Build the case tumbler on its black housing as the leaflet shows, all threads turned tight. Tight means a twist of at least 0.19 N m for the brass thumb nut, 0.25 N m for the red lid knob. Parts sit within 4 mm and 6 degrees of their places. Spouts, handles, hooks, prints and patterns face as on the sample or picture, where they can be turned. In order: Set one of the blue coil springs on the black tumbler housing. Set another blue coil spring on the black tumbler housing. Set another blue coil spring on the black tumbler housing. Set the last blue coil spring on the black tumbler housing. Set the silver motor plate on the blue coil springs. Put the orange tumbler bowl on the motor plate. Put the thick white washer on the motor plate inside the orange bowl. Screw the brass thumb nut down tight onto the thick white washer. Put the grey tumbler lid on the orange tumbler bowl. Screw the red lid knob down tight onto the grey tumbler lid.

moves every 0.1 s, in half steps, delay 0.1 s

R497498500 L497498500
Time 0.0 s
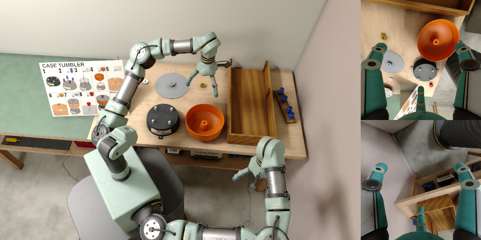C556 R572760354500600500447500585142t500418647i571541647m429541647e565719287 L526743464500600500553500415142t500582647i571459647m429459647e457700464

E490501
E465502
E431504
E402506
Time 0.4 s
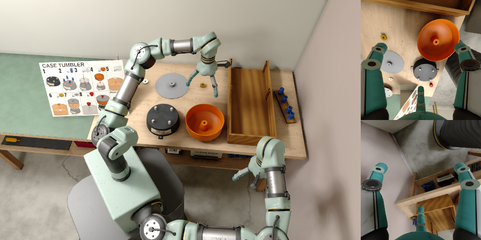C556 R572760355500600500447500585142t500418647i571541647m429541647e565719287 L526743464500600500553500415142t500582647i571459647m429459647e457700464

E388507
E395507
E421505
hold
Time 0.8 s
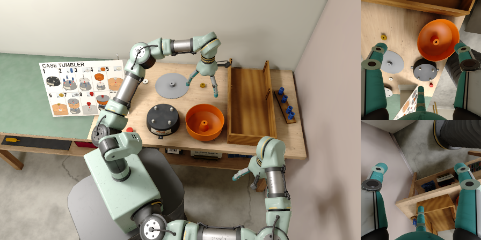C556 R572760355500600500447500585142t500418647i571541647m429541647e565719287 L526743464500600500553500415142t500582647i571459647m429459647e457700464

hold
hold
hold
hold
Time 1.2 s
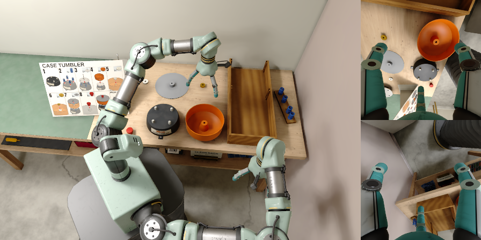C556 R572760355500600500447500585142t500418647i571541647m429541647e565719287 L526743464500600500553500415142t500582647i571459647m429459647e457700464

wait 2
R498492499 L496492499
R498480499e501484504 L496480499e507484498
R498462499e501466504 L497462497e507466498
R496444499e501450504 L499446497e508450496
R496440499e501446504 L499440497e508448496
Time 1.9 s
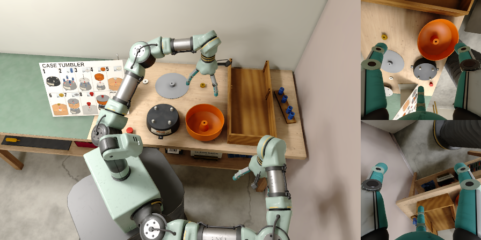C556 R572758355500600500447500585142t500418647i571541647m429541647e565717287 L526740464500600500553500415142t500582647i571459647m429459647e457697464

R496444499e501448504 L498444499e508450496
R498456499e502456505 L496456499e506460500
Le506476502
hold
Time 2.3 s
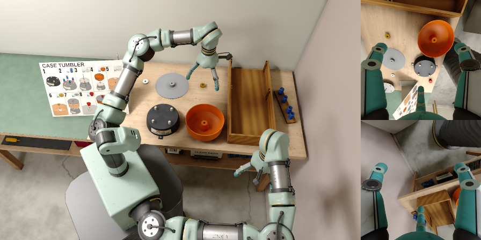C556 R572748354500600500447500585142t500418647i571541647m429541647e565707287 L526731464500600500553500415142t500582647i571459647m429459647e457688464

L498498499
hold
hold
hold
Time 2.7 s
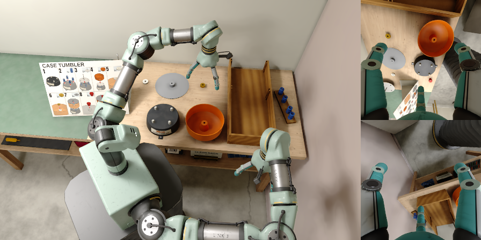C556 R572747355500600500447500585142t500418647i571541647m429541647e565706287 L526730464500600500553500415142t500582647i571459647m429459647e457687464

hold
B501499505
B504497514
B508494525
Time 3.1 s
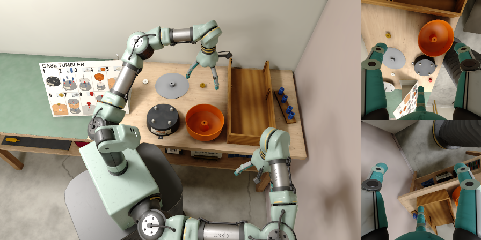C556 R572747355500600500446500584142t500418647i571541647m429541647e565706287 L525730465500600500554500416142t500582647i571459647m429459647e457687464

B511492535
B514490545
B516488554
B519486562
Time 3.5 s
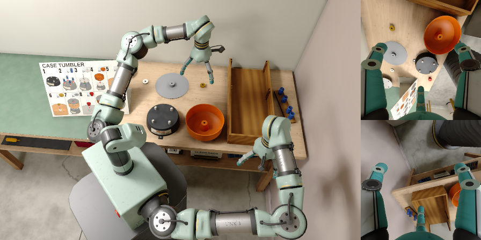C556 R576747369500600500437500578142t500418647i571541647m429541647e575706299 L518730473500600500563500422142t500582647i571459647m429459647e451687465

B521485568
B523484574
B524483579
B526483583
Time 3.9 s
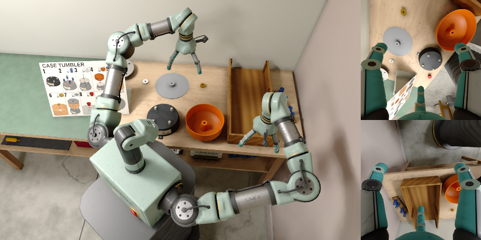C556 R578747395500600500423500564142t500418647i571541647m429541647e591706325 L501730485500600500577500436142t500582647i571459647m429459647e437687464

B527482585
B527482585
B526482584
R497496497 B525483582
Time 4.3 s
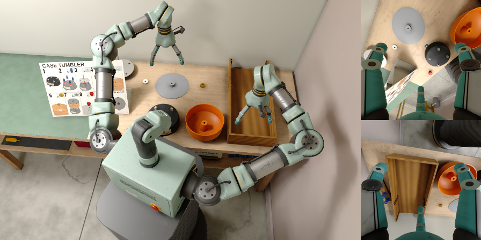C556 R574747427500600500410500543142t500418647i571541647m429541647e603706361 L477730496500600500590500456142t500582647i571459647m429459647e421687460

B524484579
B523484574
B521485568
B519487561
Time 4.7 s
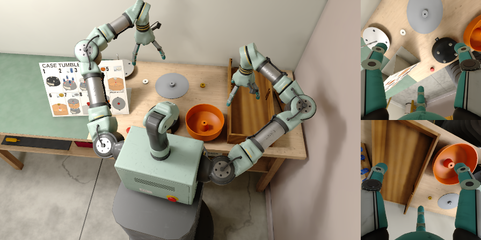C556 R564747455500600500403500522142t500418647i571541647m429541647e607706398 L454730500500600500597500477142t500582647i571459647m429459647e406686452

B516489553
B513490544
B510492534
B507494524
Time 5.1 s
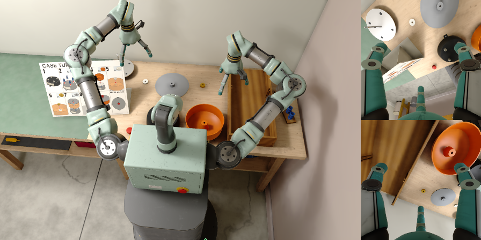C556 R554747471500600500400500508142t500418647i571541647m429541647e604706423 L439730500500600500600500492142t500582647i571459647m429459647e398686445

B504497514
hold
hold
hold
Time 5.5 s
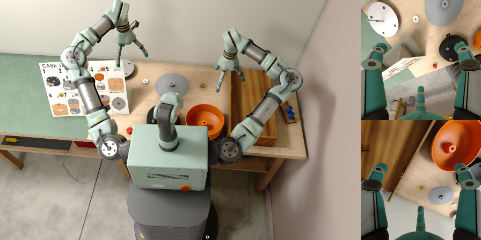C556 R551747475500600500400500505142t500418647i571541647m429541647e603706430 L435730500500600500600500495142t500582647i571459647m429459647e395686442

hold
hold
R522504496500504500500t500503500i497498500m503499500 L485496498
R546510494500506500500t500512500i490494500m510494500 L466492497
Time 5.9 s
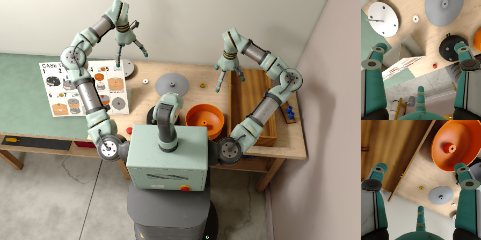C556 R551747475500600500400500505142t500418647i571541647m429541647e603706430 L435730500500600500600500495142t500582647i571459647m429459647e396686443

R578518490500512500500i490494500m510494500 L441488497
R600524488500514500500t500510499i491495499m509495499 L426484495
R624530486500518500500t500507499i491495499m509495499 L410484495
R641536486500520500500t500506500i490495500m510494500 L400482495
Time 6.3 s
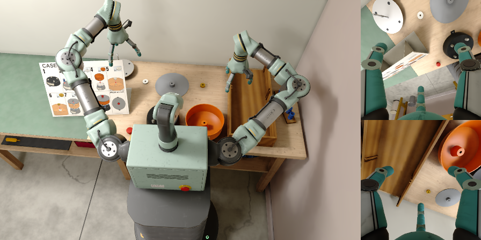C556 R565751474500600500401500512120t500432646i559534647m441534647e609708424 L425728499500600500600500495142t500582647i571459647m429459647e392686440

R649536485500522500500t500505500i489494500m510494500 L402484497
R651538485500522500500t500506500i489494500m511494500 L413484498
R652538487501522498500t500507500i490494500m510494500 L433488497
R651538485501522498500t500508500i490494500m510494500 L454490498
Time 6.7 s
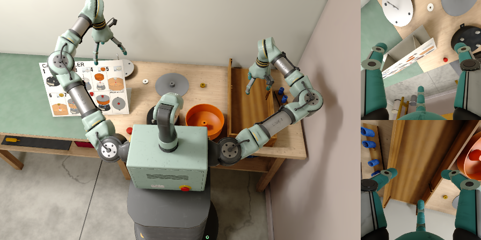C556 R591758471499600500403499524096t500439646i546527646m454527646e620714411 L408726499500600500600500495142t500582647i571459647m429459647e385685435

R651540485501522498500t500509500i490494500m510494500 L474494496
R649542485500522500500t500509500i490494500m510494500
R645554487499522498500t500509500i490494500m510494500
R637564487499522498500t500511500i490494500m510494500
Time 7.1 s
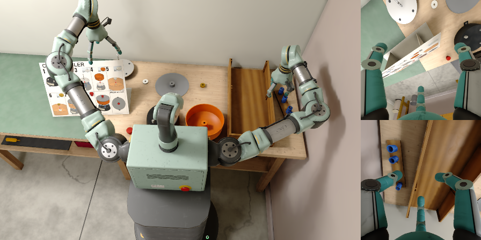C556 R618765469499600500407499537071t500450646i535520647m465520647e626718401 L404725499500600500600500495142t500582647i571459647m429459647e384685434

R615574488501518498500t500512500i491495500m509495500
R591580491501514498500t500512500i496497500m504498500
R558576493t500512500i497498500m504498500
R534566495501506498500t500502500i496498499m504498499
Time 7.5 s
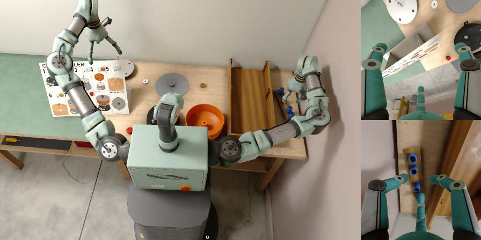C556 R638779468500600500412500547048t500464647i526515647m474515647e628724398 L404725499500600500600500495142t500582647i571459647m429459647e384685434

R512548497t500511496i482490493m518490493
R503532497500502500500t500503500i499499500m501499500
R499518498t500513497i488493495m512493495
R498508499t500500502i509505503m492505503
